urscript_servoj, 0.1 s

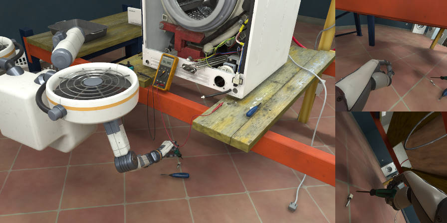R joints -20 30 -15 82 -104 -36 115, 402 -347 163, 62 -45 -65, 76 14 63, 19, tips 14 30 124, 24 63 125, 7 66 125, -10 43 56, -22 42 51. L joints -20 53 -45 130 -39 -36 126, 298 71 256, 26 -67 -69, -95 -29 -8, 0, tips 33 -78 94, 28 -110 122, 6 -40 64, -10 -38 59, -22 -38 55. Torso joints 17. Camera -779 -915 1238, 75 39 -53, 47 -88 1
servoj([-0.3558, 0.5300, -0.2635, 1.4390, -1.8185, -0.6345, 2.0113]) # right
rq_move(203) # right
set_thumb([0.014, 0.030, 0.124]) # right
set_index([0.024, 0.063, 0.125]) # right
set_middle([0.007, 0.066, 0.125]) # right
set_ring([-0.010, 0.043, 0.056]) # right
set_little([-0.022, 0.042, 0.051]) # right
servoj([-0.3516, 0.9313, -0.7841, 2.2700, -0.6862, -0.6325, 2.1978]) # left
rq_move(255) # left
set_thumb([0.033, -0.078, 0.094]) # left
set_index([0.028, -0.110, 0.122]) # left
set_middle([0.006, -0.040, 0.064]) # left
set_ring([-0.010, -0.038, 0.059]) # left
set_little([-0.022, -0.038, 0.055]) # left
set_torso([0.017])

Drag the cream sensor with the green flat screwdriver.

servoj([-0.3622, 0.5302, -0.2548, 1.4523, -1.7926, -0.6008, 1.9857]) # right
rq_move(243) # right
set_thumb([0.020, 0.062, 0.111]) # right
set_index([0.021, 0.047, 0.119]) # right
set_middle([0.006, 0.052, 0.120]) # right
set_little([-0.021, 0.041, 0.052]) # right
set_thumb([0.033, -0.078, 0.095]) # left
set_ring([-0.010, -0.037, 0.059]) # left
